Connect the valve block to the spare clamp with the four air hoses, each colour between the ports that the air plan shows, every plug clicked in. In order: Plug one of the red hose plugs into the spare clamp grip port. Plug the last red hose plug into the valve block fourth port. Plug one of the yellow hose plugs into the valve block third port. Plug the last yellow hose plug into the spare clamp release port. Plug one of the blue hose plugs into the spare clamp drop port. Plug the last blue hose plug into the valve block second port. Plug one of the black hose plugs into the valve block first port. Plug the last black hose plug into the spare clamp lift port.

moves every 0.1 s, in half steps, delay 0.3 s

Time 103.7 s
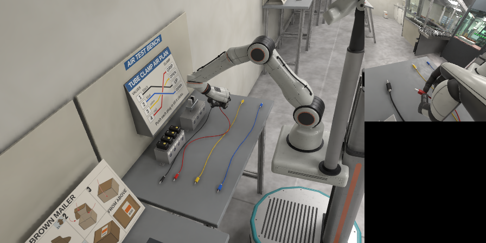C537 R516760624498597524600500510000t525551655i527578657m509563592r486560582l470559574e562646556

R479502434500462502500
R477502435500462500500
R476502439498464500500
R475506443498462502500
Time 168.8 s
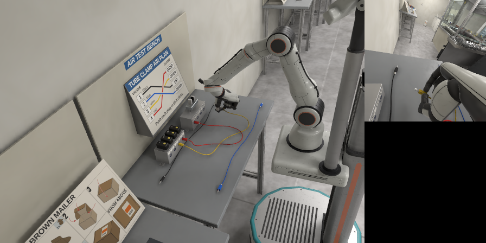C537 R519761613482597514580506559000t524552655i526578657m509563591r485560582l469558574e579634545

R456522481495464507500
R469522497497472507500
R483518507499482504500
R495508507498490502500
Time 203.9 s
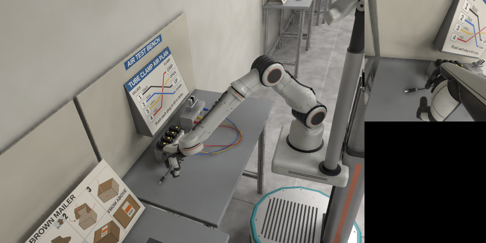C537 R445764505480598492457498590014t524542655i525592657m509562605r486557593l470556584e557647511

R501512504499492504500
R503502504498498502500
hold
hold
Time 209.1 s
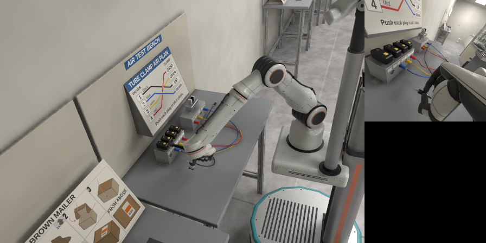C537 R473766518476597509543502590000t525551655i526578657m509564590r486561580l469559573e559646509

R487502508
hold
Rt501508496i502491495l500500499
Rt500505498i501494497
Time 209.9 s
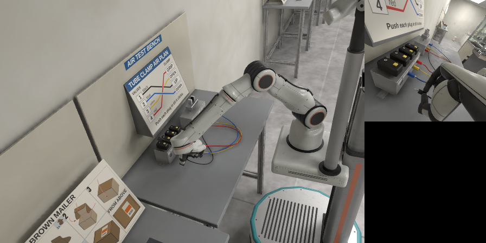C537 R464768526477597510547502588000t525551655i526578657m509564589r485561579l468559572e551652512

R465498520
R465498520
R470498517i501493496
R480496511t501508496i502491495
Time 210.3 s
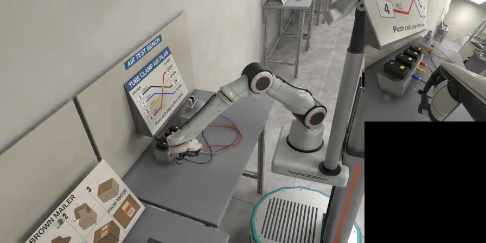C537 R459767528477597510546502589000t525551655i526578657m509564589r485561579l468559572e549654513

R491498506t500506497i501493496
R496498503
Rt500507497i501492496
Rt501508496i502491495
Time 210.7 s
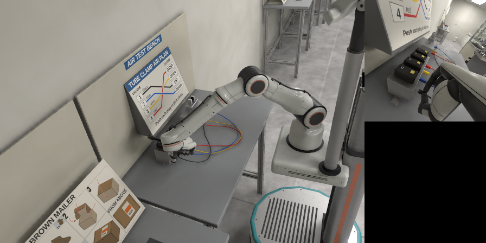C537 R453767531478597510546502589000t525551655i526578657m509564589r485561579l468559572e545658514

Rt501510496i502490495
R500496502t502513494i503487493
R495496505t503519490i504481489m500500501r500500501l501500501
R487498508500502502500t503521489i504479487
R481498509i504478487r500500499l501500500
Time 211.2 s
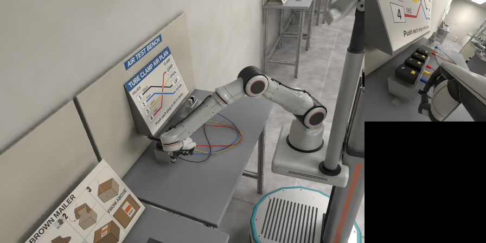C537 R452767531477597510546502589000t525551655i526578657m509564589r485561579l468559572e545658514

R483498511500502500500m500500499r500500499
R482496511500502500500
R480498511
R480498511500500502500
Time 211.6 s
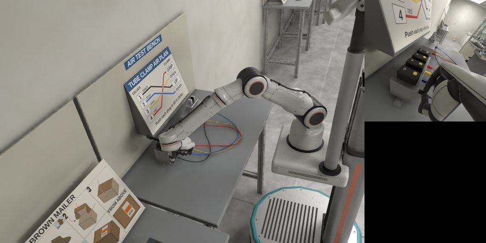C537 R451767532477597511547502588000t524552655i526578657m509564590r485561580l469559573e544660514

R480498511498500502500
hold
hold
R492498503t505518491i504481488
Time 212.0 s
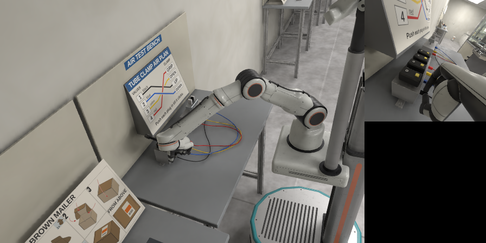C537 R449767533477597511549501587000t521552655i526578658m509564589r486561580l469559572e542662515

R500498500t505516492i504483489
R506498497t505514493i503484491
R510498496t504513493i503485491
R510498496t504513494i503486492
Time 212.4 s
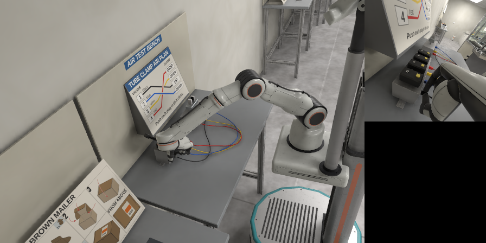C537 R449767533477597511549502587000t521552655i526578658m509564589r486561580l469559572e542662515

Rt503512494i503487492
hold
Rt502511494i502488493
Rt501509496i501491495
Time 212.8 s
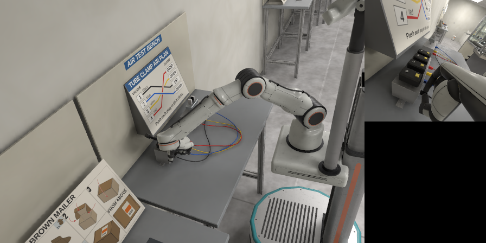C537 R449767533477597511549502587000t523552655i526578658m509564589r486561580l469559572e543661515

R506498499t500503499i500497499
R504498499t500499500i500501500
hold
Rt500498500i500502500
Rt500497500i500502500
Rt500494500i499508500m500499503r500499502l500499502
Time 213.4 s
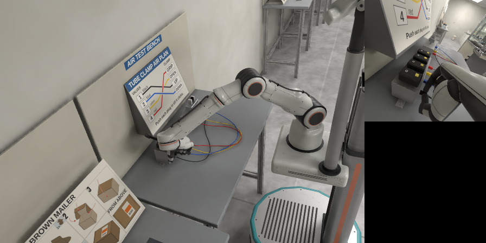C537 R449767533477597510549502587000t523552655i526579658m509564589r486561580l469559572e543661515

Rt500490500i498514498m500499508r500500505
Rt501493500i498516499m500499508r500499506l501497507
Rt501497500i498514500m499500509r501495507l501499504
Ri498509501m499500508r500496506l501498507
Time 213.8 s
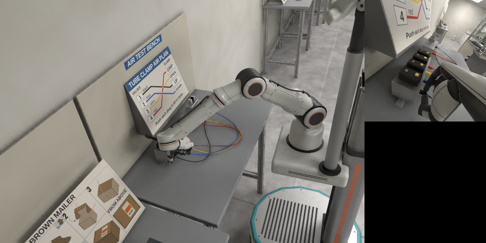C537 R449767532477597510549502587003t523548655i526581657m509564589r486561580l469559572e543661514

R503502504500500500500m500499507r500499506l501499506
R503500504m500499504r500501505
R505492503i499502502r500500503
R511480506498502500500i499501502m500500501r500500502l500500501
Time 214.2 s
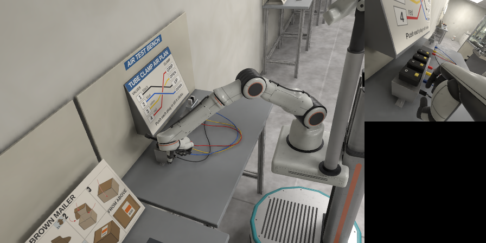C537 R449767532477597511549502587016t524542655i524595655m509563602r486556589l469556580e543661514

R527468514498506500500i499499502
R540460522498510500500i500495500
R552468534498516500500i501495499
R560480545498520498500i501496499
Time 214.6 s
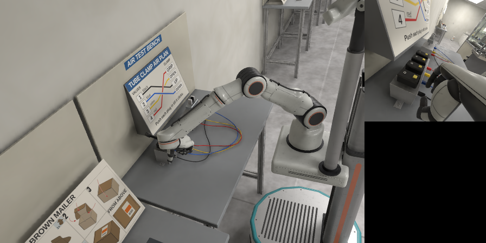C537 R451764533478597511550502587016t524542655i524597657m509562605r486557594l470556584e544660515

R565488554497524496500
R566490560497524496500
R566494568497526496500
R565494575497528496500
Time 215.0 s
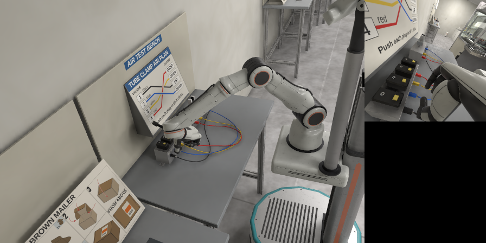C537 R463759541479597512560503580014t524542655i525592657m509562605r486557594l469556584e550652519

R562494581497530496500
R560494586497530496500
R557496592497530496500
R554498595497530496500
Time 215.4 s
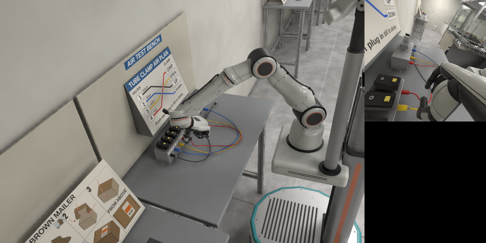C537 R475758554482598513573504568013t524542655i525592657m509562605r486557594l469556584e556646526

R552498597497530496500
R550498597497530496500
R548498600497530496500
R546498600497530496500
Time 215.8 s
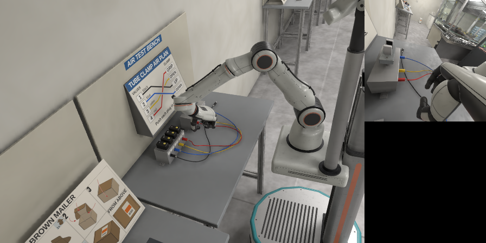C537 R489757576487598513588505548013t524542655i525592657m509562605r486557594l469556584e559643535

R546500600497530496500
R546500600497530496500
R544502600498530498500
R544502600498530498500
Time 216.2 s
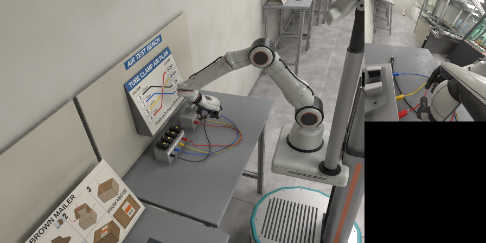C537 R500757597492599512596504527013t524542655i525592657m509562605r486557594l469556584e560644546

R544504600497528496500
R542504601499528496500
R539508601500530498500
R532510600498530498500
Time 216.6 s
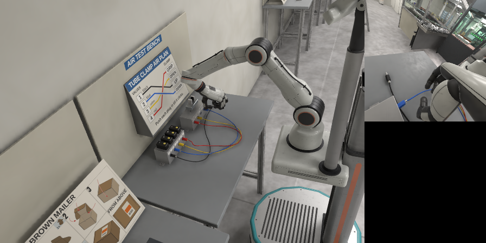C537 R510758619497599510600503504013t524542655i525592657m509562605r486557594l469556584e560649558

R512514587498528498500
R491516572500526498500
R479522556500524498500
R472532537500524498500
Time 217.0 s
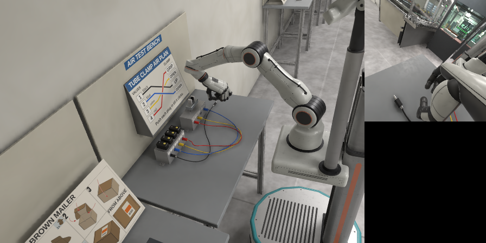C537 R517759639501600508599501484013t524542655i525592657m509562605r486557594l469556584e558659573

R467540520500524498500
R471542509500520500500
R484538503500516502500
R494526499500510502500
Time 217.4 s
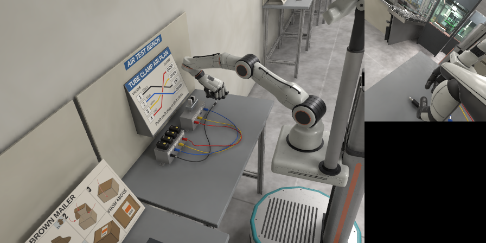C537 R513765652505600505592497462013t524542655i525592657m509562605r486557594l469556584e552680586

R498512498
hold
R500498498500500500500
hold
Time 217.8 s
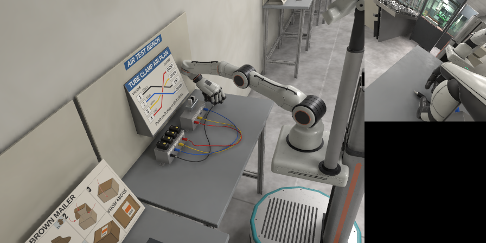C537 R510772653505600503588497452013t524542655i525592657m509562605r486557594l469556584e549696591

hold
hold
hold
hold
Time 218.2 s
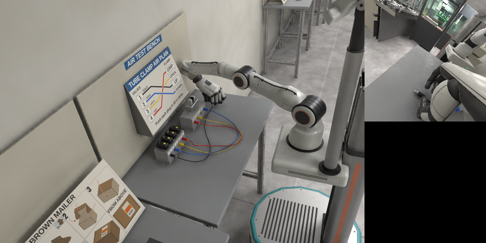C537 R510773653505600503588497452013t524542655i525592657m509562605r486557594l469556584e549698591

R501496496
hold
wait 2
R500506498t500503500i500497500
R496514499500498502500t500501499i500497499r500500499
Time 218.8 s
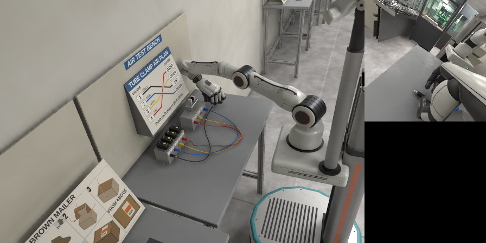C537 R510773653505600503588497452013t524542655i525592657m509562605r486557594l469556584e549697591

R496520499i500498500r499500500
R500518498t500500499i500498499
R501514496t501504498i501495498m500500497r500500497l501500498
R502508498t500500501i500499500m500500501r501500500l501500500
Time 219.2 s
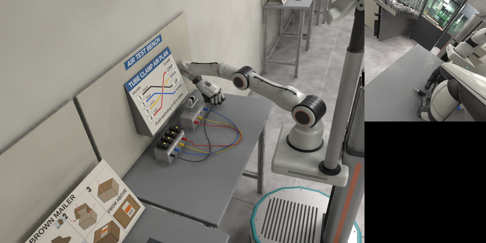C537 R509775653505600503588498452011t524544654i525590656m509562605r486557594l469556584e548698591

Rt500503499i500497499m500500499r500500498l501500499
Rt500499501i500502501m500500502r500500502l500500502
Rt500499501i500502501l500500501
hold
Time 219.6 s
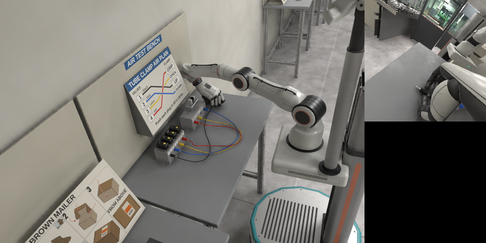C537 R509778652505600503588498452007t525545653i525587655m509561603r486557592l470556583e548699591

Rt500501501i500498501
Rt500504501i500496501
hold
Rt500504500i500495500
Rt500503500i501495500
Ri501495500
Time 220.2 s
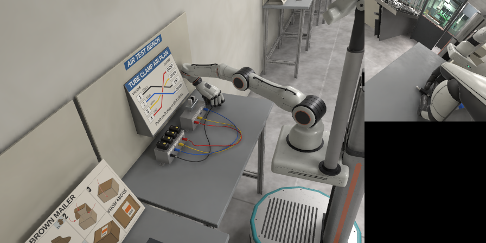C537 R509778652504600503588498452006t525547654i525587657m509561605r486557594l470555585e548699591

Rt500498500i500499500
Rt500501499i500498499m500500499r500500498l500500499
Rt500502498i500498498m500500496r500500496l501500497
Rt500504499i500497499m500499495r500500496l501500496
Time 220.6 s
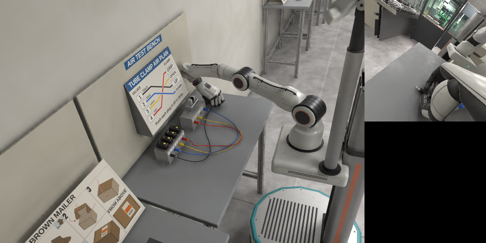C537 R509778652504600504588498452000t525550655i526582657m509561605r486557594l470555585e548699591

Rm500500495r500500496l501501496
Rm500500496r500501496l500501497
Ri501497499m500501496l500501497
R502496498r500501497
R504488497m500501499r500501499
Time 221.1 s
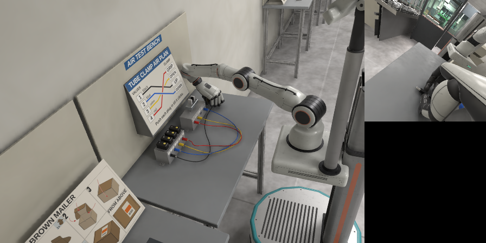C537 R509778653504600503588498452000t524550654i526581656m509561601r486557590l470556581e548699591

R507480495500498498500t501504499i500496499m500500501l500500501
R518476487502494500500r499500501
R527476481502490502500t500504499i500496499
R533474477502488502500t501505498i501495498l501500500
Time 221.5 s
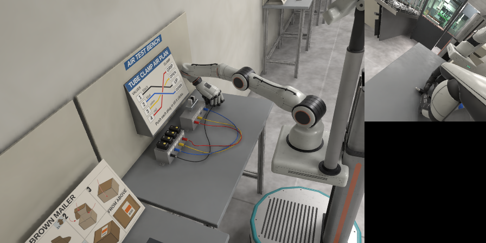C537 R509777652504600503588498453000t524551654i526580656m509562596r486558586l470557578e548699591

R540480471500482500500t501506498m500501499r500501499l501500499
R547484466502478502500t501506497i501494497
R551486461502474502500t501507497i501493497m500501498r500501498l500500498
R547486454502470502500t501508496r500501498l500501498
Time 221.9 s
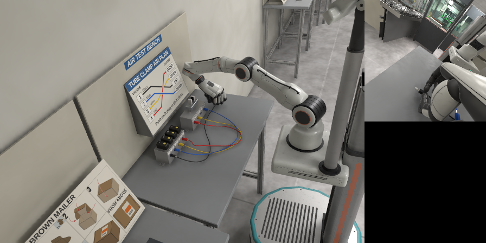C537 R513773650504600505590499457000t525552655i526580657m509562597r486558587l469557579e551682587

R541488451502466502500i502492496m500500498r500501498
R533488450504462501500
R526490449504462501500t501510495i501491495m500500498r500501498l501500499
R518490450502464502500
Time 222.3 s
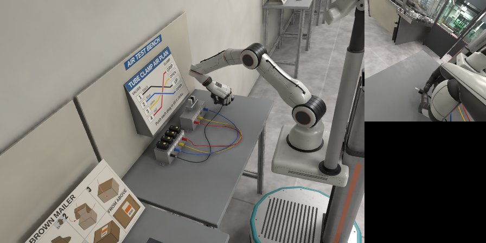C537 R524770641500600508597502478000t525552655i526579657m509563595r486559585l469557577e559661577

R515492453502464502500t502511495i502490495m500501498r500501498l500501498
R511492454504464501500
R509494454504464501500t501512494i502489494m500501497r499501498l500501498
R505494457504464501500
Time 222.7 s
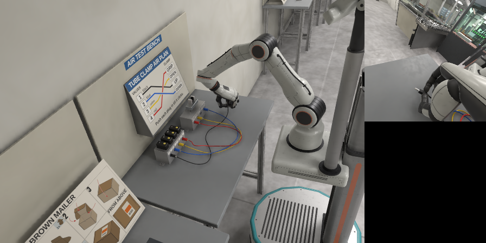C537 R529769631495599510600505506000t525552655i526579657m510563593r486560583l469558576e567647565

R503494457503464504500
R499494458503464504500t502512494i502488494m500500499r500500498l501500499
R498492462505464503500
R492494465505462503500
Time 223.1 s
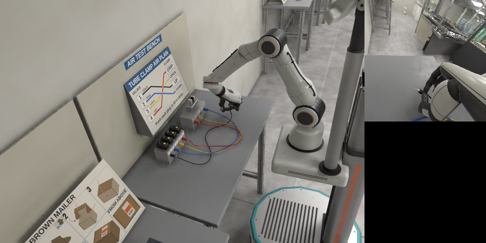C537 R530768621490599512594506534000t525552655i526579657m510564590r485561581l469559573e574638554

R487494468503462504500
R479494473503464504500
R468496479503464504500
R457496487503464504500
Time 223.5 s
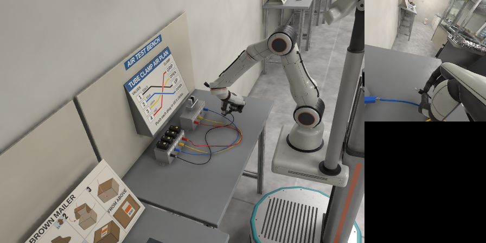C537 R528767612484598511580506560000t525552655i526579657m510564590r486561580l469559572e581633546

R444498495503466506500
R434502507503470506500
R435506514503478504500
R452506514
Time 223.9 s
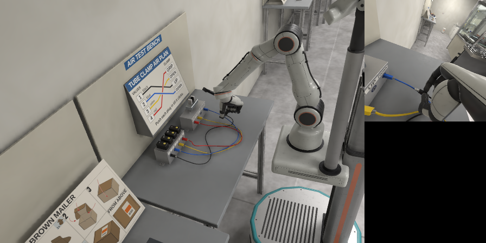C537 R521766608479597508560506580000t525552655i526579657m510564589r486561580l469559572e585631542

R473504510500498502500
R491500506
hold
R502498502
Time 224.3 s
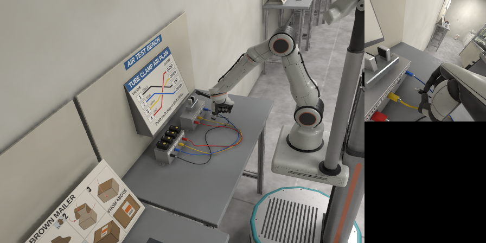C537 R509767609476597506546506588000t525552655i526579657m510564589r486561580l469559572e580633544

hold
hold
hold
hold
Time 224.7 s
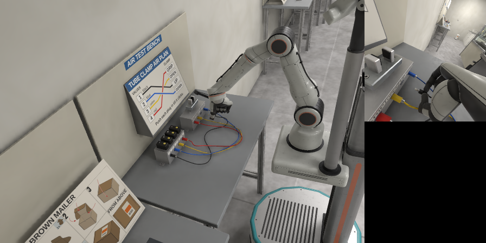C537 R506768610476597506546506588000t525552655i526579657m510564589r486561580l469559572e579634544

R502500502
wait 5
R490496504500500498500
R479496507499502496500
R468496513497504496500t502513494i502487493
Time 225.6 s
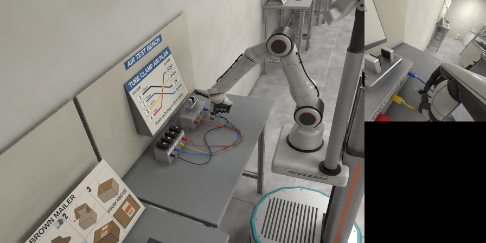C537 R506768611476597506546506588000t525552655i526579657m510564589r486561580l469559572e579634545

R460498517495502497500
R462498516
R468498515
R480498511
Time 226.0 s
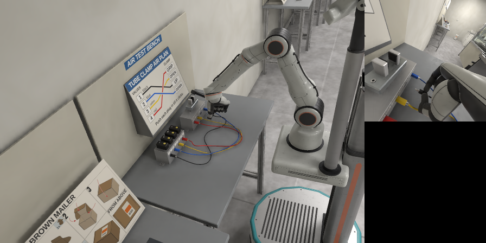C537 R502767612478597506548506588000t525553655i526579657m510564589r486561580l469559572e575636546

R489498506
hold
hold
R500498500502500500500
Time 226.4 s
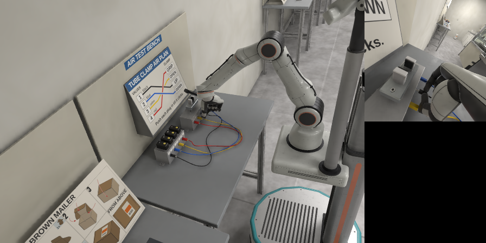C537 R495767616479598504548507587000t525553655i526579657m510564589r486561580l469559572e570639549

hold
R500498500500500500500
hold
hold
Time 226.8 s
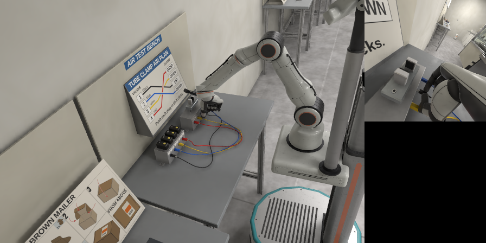C537 R495767616479598505548506587000t524553655i526579657m510564589r486561580l469559572e569639549

R492498503t503515492i503485491
R487498506500502500500t504520489i504481488
R481496507t504521488i504480487
R479498507500502502500
